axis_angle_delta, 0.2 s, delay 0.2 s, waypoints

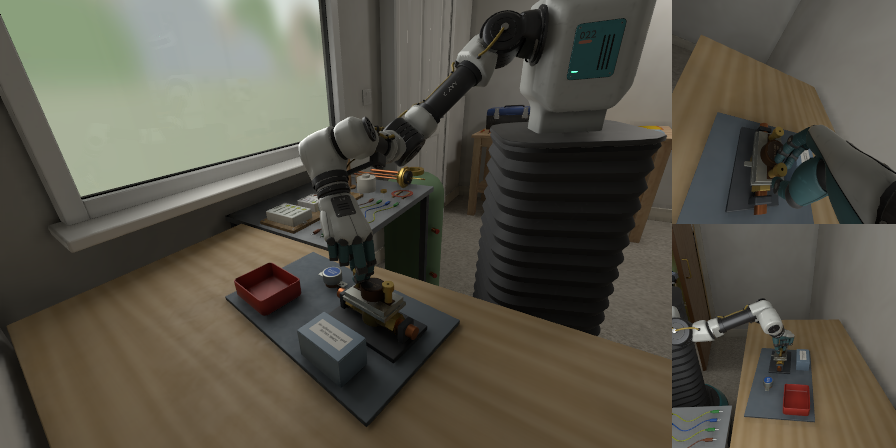R 506 -449 114, -1 0 -100, 82 57 -1, 18, tips 15 31 124, 24 63 126, 6 64 125, -10 43 56, -22 42 51. Base. Camera 962 -325 412, -87 -30 -40, -29 95 -8

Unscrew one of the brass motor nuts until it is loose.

position: 0.0 0.2 0.0; rotation: 0.01 0.00 -1.00 44.3; gripper: 2.0; thumb: 0.0 0.0 0.0; index: 0.0 0.1 0.0; middle: 0.0 0.0 0.0; ring: 0.0 -0.2 0.6; little: 0.0 -0.2 0.5
base: 0.0 0.1 0.0
